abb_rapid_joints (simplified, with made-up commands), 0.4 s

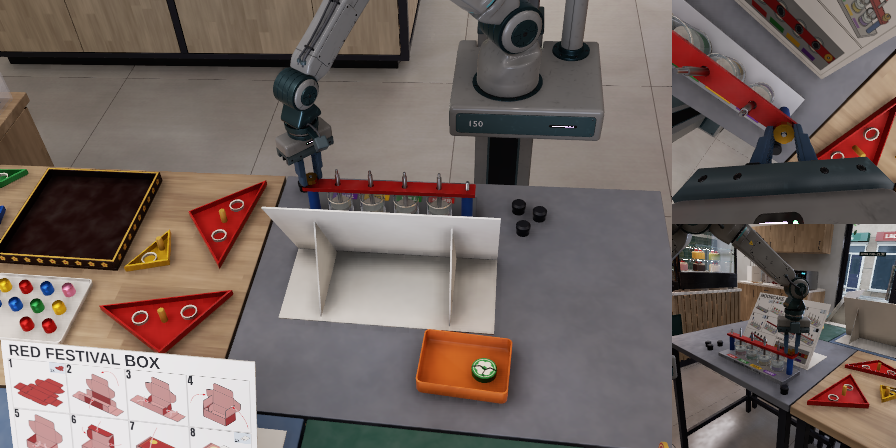R joints 58 40 19 90 -15 53 -78, 460 -400 119, 0 0 -100, 70 -71 0, 27. Torso joints 529. Base. Camera 1677 3 1202, -69 -20 -69, -19 98 -10
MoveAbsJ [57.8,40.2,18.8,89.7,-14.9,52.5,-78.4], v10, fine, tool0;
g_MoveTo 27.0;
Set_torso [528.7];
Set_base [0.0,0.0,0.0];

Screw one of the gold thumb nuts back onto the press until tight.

MoveAbsJ [50.6,39.1,8.1,89.5,-6.3,51.6,-42.1], v150, fine, tool0;
g_MoveTo 0.0;
